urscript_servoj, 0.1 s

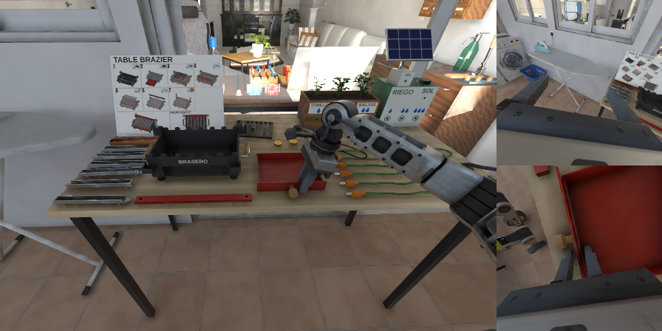R joints 42 57 -34 93 -103 93 -47, 465 -338 22, 9 23 -97, 94 -35 0, 22. L joints 64 129 -19 124 -79 52 22, 332 432 467, 94 19 -29, 14 -97 -18, 110. Torso joints 352. Base. Head -22 37. Camera 120 -33 418, 74 -30 -61, -38 -92 0
servoj([0.7308, 1.0009, -0.5951, 1.6145, -1.7995, 1.6266, -0.8284]) # right
rq_move(205) # right
servoj([1.1092, 2.2595, -0.3234, 2.1723, -1.3844, 0.9015, 0.3927]) # left
rq_move(0) # left
set_torso([0.352])
set_base([0.000, 0.000, 0.0000])
set_head([-0.3927, 0.6502])

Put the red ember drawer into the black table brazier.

rq_move(255) # right
set_base([0.000, 0.000, -0.0001])
